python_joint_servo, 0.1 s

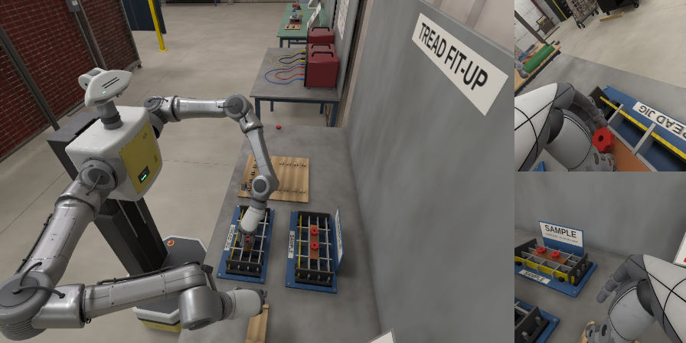R joints 50 90 -59 108 105 -32 26, 628 -400 152, -5 50 -87, 99 11 0, 21, tips 14 25 134, 17 77 136, 7 47 80, -11 43 71. L joints 100 20 -120 75 -10 35 91, 565 -143 61, 0 1 -100, 33 94 1, 37, tips 14 -24 134, 25 -77 135, 6 -77 135, -11 -45 68. Torso joints 748. Base. Camera 730 -753 959, -14 74 -66, 99 17 -3
right.servo_j([0.881, 1.577, -1.025, 1.880, 1.841, -0.567, 0.453])
right.gripper.move(0.021)
right.move_thumb(0.014, 0.025, 0.134)
right.move_index(0.017, 0.077, 0.136)
right.move_middle(0.007, 0.047, 0.080)
right.move_ring(-0.011, 0.043, 0.071)
left.servo_j([1.741, 0.358, -2.103, 1.309, -0.174, 0.617, 1.580])
left.gripper.move(0.037)
left.move_thumb(0.014, -0.024, 0.134)
left.move_index(0.025, -0.077, 0.135)
left.move_middle(0.006, -0.077, 0.135)
left.move_ring(-0.011, -0.045, 0.068)
torso.move(0.748)
base.move(0.000, 0.000, 0.000)

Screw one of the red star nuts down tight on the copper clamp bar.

right.servo_j([0.879, 1.577, -1.024, 1.877, 1.844, -0.567, 0.448])
right.move_middle(0.006, 0.047, 0.079)
right.move_ring(-0.011, 0.043, 0.070)
left.servo_j([1.834, 0.400, -2.195, 1.562, -0.104, 0.153, 1.939])
left.move_ring(-0.011, -0.044, 0.070)
